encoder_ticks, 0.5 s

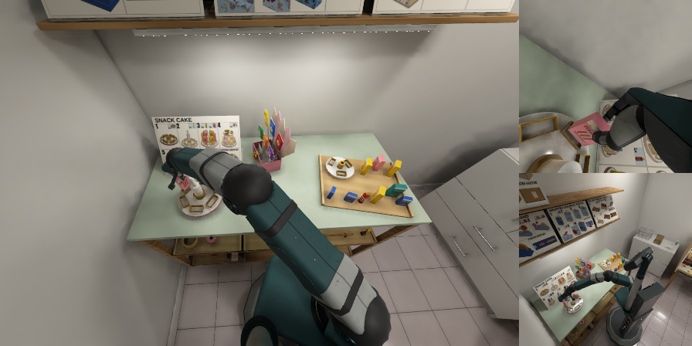R joints -69 53 68 21 -18, 321 686 133, 20 -2 -98, 11 99 0, 9, tips 15 30 124, 15 63 125, 7 45 65. Torso joints 671. Base. Head 19 54. Camera 10 197 774, 56 19 -80, 33 -95 0
1264,2651,2819,2285,1838,9,15,30,124,15,63,125,7,45,65,671,0,0,2048,2264,2657

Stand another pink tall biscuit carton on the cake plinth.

1265,2669,2829,2253,1835,0,15,36,123,16,58,124,7,45,65,671,0,0,2048,2263,2657
